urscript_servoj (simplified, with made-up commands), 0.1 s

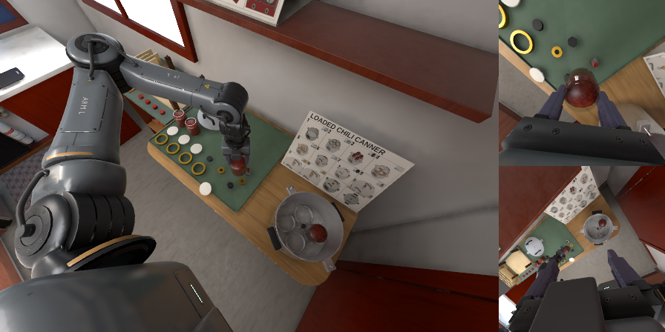R joints 152 2 -137 52 74 111 -53, 450 -13 746, 16 11 -98, -31 -94 -15, 94. L joints 108 62 -117 122 -76 1 17, 391 314 208, 0 0 -100, 74 -67 0, 59. Torso joints 766. Base. Head 47 63. Camera 203 46 789, 31 33 -89, 73 -68 0
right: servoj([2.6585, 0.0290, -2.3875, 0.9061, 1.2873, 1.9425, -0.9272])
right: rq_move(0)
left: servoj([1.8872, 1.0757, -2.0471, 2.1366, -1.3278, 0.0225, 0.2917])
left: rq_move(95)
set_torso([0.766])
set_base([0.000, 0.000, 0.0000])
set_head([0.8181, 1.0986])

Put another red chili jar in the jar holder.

right: servoj([2.6589, 0.0291, -2.3871, 0.9050, 1.2877, 1.9424, -0.9274])
left: servoj([1.9477, 0.9103, -2.0647, 2.1953, -1.2853, 0.0764, 0.4416])
left: rq_move(122)
set_base([0.000, 0.000, 0.0003])
